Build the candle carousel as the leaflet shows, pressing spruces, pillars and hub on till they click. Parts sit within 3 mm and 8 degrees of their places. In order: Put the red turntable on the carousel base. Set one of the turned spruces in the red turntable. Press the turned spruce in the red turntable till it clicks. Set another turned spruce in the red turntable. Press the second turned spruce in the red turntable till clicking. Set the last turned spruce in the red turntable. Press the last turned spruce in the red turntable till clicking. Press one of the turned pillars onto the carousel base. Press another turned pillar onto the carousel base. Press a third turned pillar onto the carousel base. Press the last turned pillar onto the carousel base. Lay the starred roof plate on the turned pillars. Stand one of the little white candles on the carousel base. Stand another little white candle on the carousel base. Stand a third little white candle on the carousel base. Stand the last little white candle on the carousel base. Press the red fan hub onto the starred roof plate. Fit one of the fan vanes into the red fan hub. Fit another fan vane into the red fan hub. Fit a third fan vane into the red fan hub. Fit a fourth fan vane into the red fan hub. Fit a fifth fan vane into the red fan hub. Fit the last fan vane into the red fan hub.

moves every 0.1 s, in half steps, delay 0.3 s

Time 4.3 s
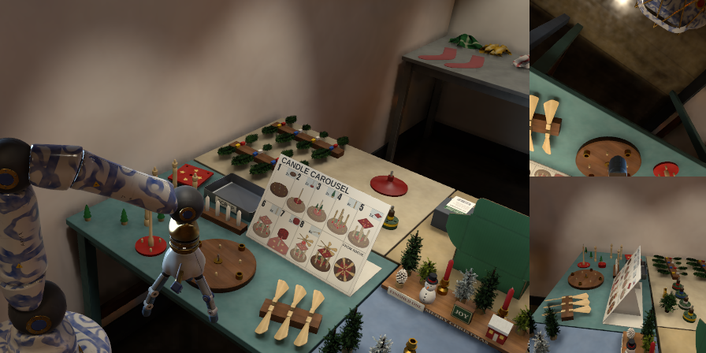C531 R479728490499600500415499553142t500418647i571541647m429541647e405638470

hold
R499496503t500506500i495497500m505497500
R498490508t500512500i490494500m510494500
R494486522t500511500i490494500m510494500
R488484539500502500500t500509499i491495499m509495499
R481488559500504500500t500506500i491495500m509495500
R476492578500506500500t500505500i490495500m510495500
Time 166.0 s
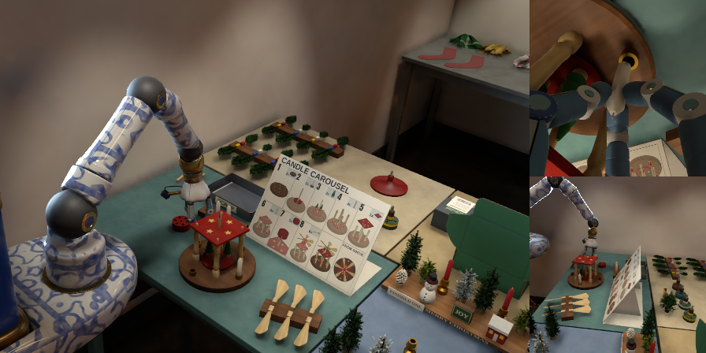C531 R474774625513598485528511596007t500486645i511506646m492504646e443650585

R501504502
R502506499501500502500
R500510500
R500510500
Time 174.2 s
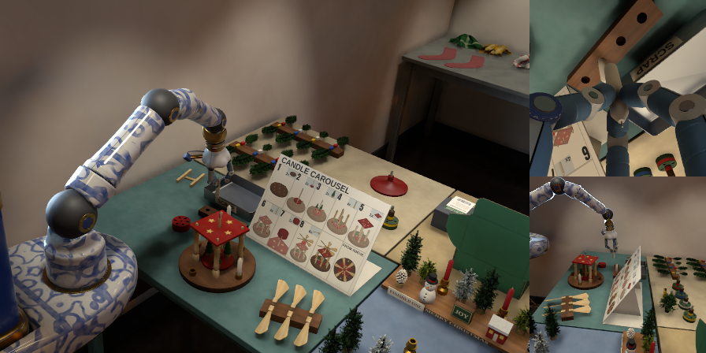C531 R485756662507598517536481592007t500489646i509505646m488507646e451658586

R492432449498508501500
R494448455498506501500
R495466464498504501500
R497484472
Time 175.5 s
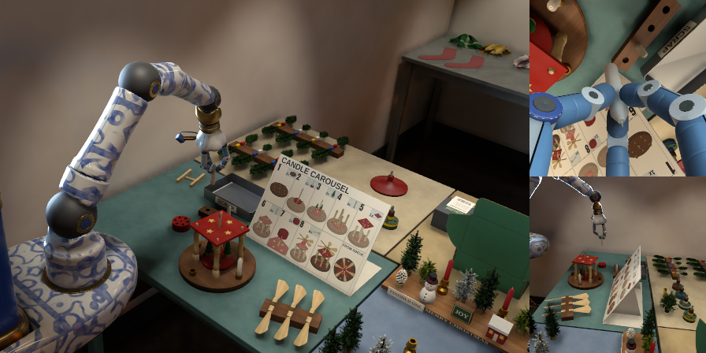C531 R482732643507598516544482588007t500489646i509505646m488507646e443635567

R500530500e502532499
R500540500e500538500
R500552500e502544503
R500552500e501544502
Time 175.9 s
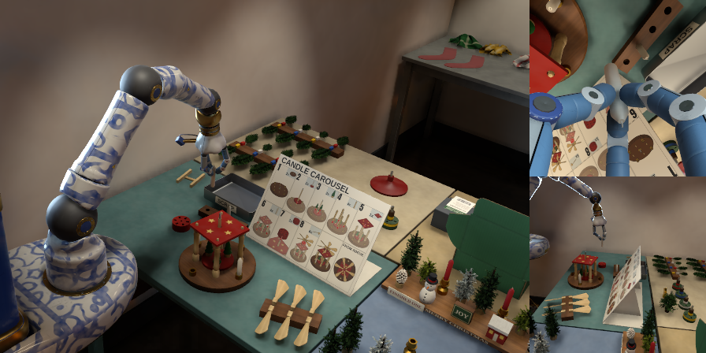C531 R482735642508598516544482588007t500489646i509505646m488507646e444637567

R500544500e500542500
R499538498e499538498
R499538498e499538498
R500538500e500540500
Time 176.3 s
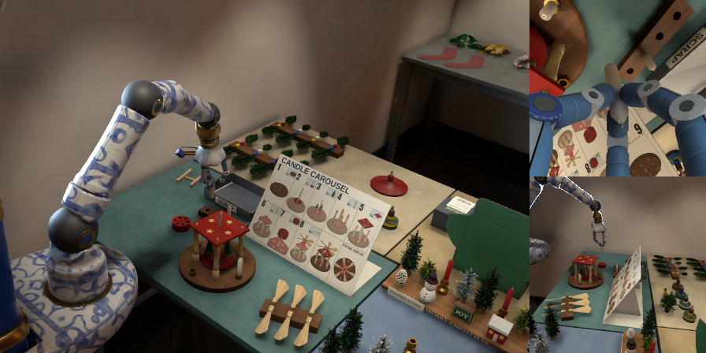C531 R482746643507598516544482588007t500489646i509505646m488507646e444646567

R500538500e500540500
R500538500e500540500
R500540500e500540500
R500536500e499538498
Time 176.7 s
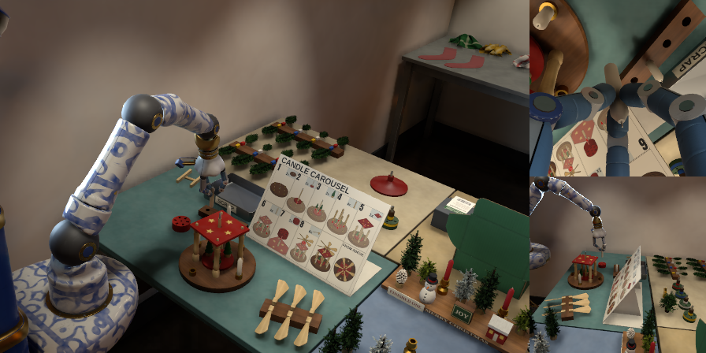C531 R482755643508598516544482588007t500489646i509505646m488507646e444655567

R500536500e499538498
R500538500e499538498
R500534500e499538498
R500522500e496532495
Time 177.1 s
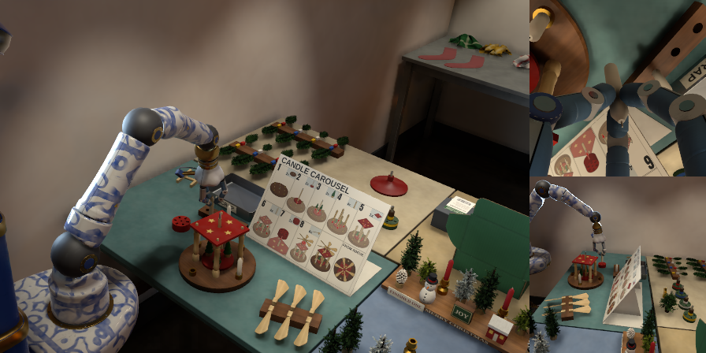C531 R482763643508598516544482588007t500489646i509505646m488507646e444664567

hold
R500502500
hold
hold
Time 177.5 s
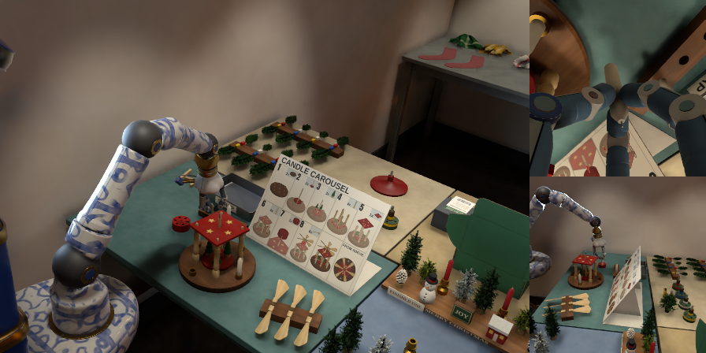C531 R482770643507598516544482588007t500489646i509505646m488507646e444672567

hold
R500490497
R500478497
R498460494500502500500
R495444486500504500500
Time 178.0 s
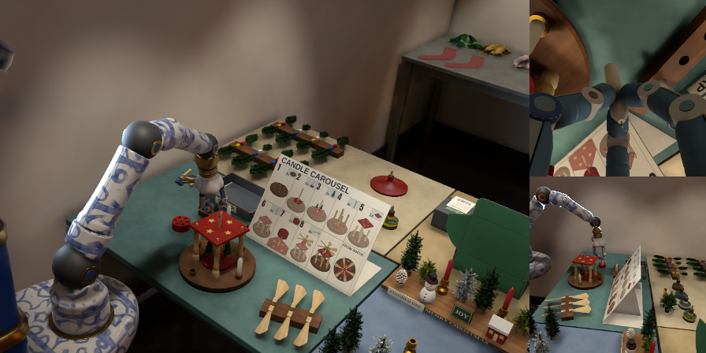C531 R482770643507598516544482588007t500489646i509505646m488507646e444672567

R490430470500508500500
R485422454500510500500
R478424434500512500500
R473434420498512501500
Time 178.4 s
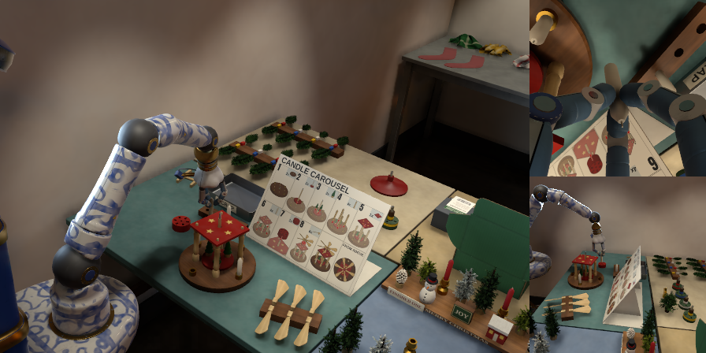C531 R481761641508598516546482587007t500489646i509505646m488507646e441669563

R470450410498512501500
R470464403498512501500
R469480398497512500500
R471496394497512500500
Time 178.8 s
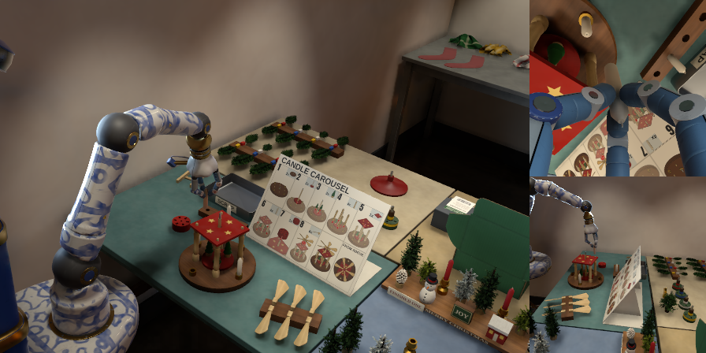C531 R478747630509598516552481583007t500489646i509505646m488507646e432660550

R474512397498512501500
R479528404498512501500
R487544422498512501500
R496558441498510501500
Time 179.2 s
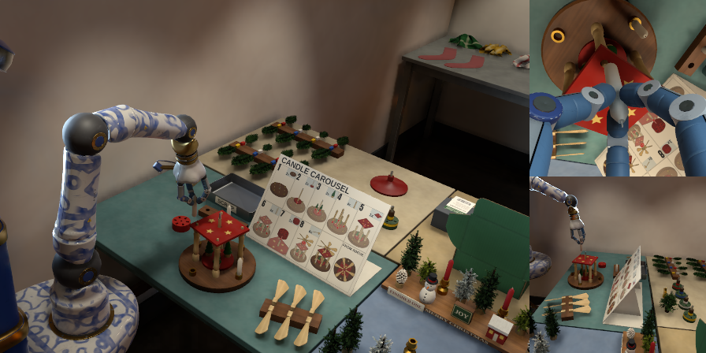C531 R471740606512598515560481578007t500489646i509505646m488507646e417654533

R507570465498510501500
R515578486498508501500
R521580505499506498500
R524574515499504498500
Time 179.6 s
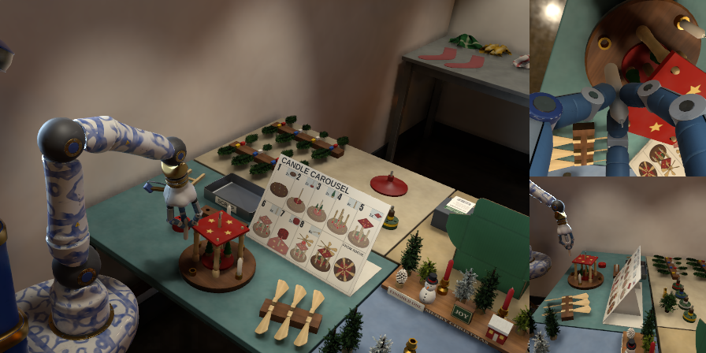C531 R468747590512598514566481573007t500489646i509505646m488507646e410653525

R518560517
R511544512
R505528506502500499500
R502516503
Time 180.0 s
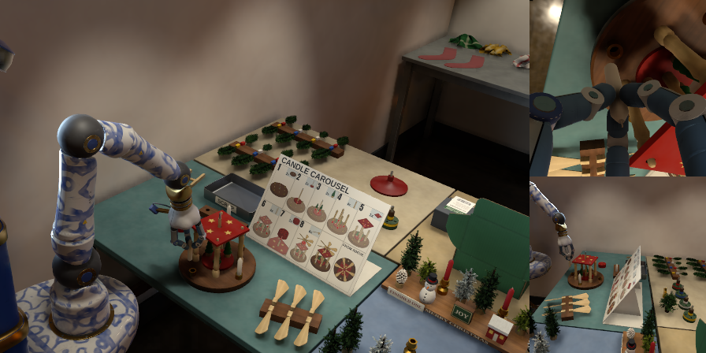C531 R472766588513598513570482569007t500489646i509505646m488507646e419654533

R501508502
hold
hold
hold
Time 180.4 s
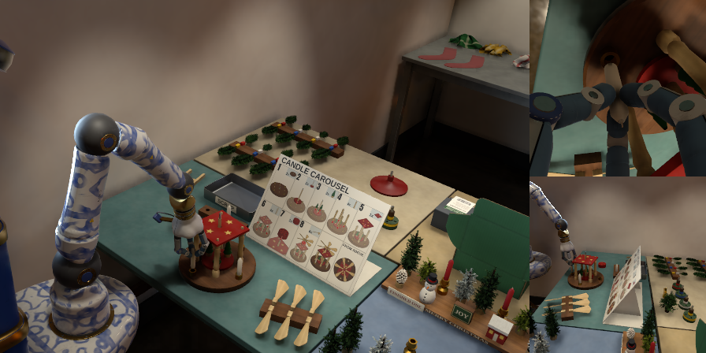C531 R473774590513598513570482569007t500489646i509505646m488507646e425656538

R500504500497500500500
R500506503496500501500
R499506506
R500506503497500500500
